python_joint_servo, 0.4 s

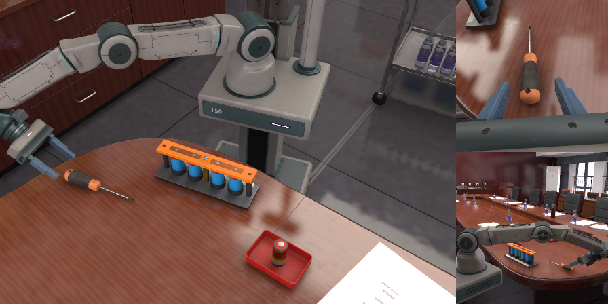R joints 50 76 6 36 31 108 45, 545 -354 820, 2 80 -60, 100 -4 -1, 62. Torso joints 442. Camera 1170 320 1682, -67 -23 -71, -33 94 0
arm.servo_j([0.867, 1.327, 0.103, 0.623, 0.536, 1.878, 0.785])
arm.gripper.move(0.062)
torso.move(0.442)

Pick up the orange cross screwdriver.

arm.servo_j([0.868, 1.258, 0.102, 0.832, 0.545, 1.738, 0.739])
arm.gripper.move(0.061)
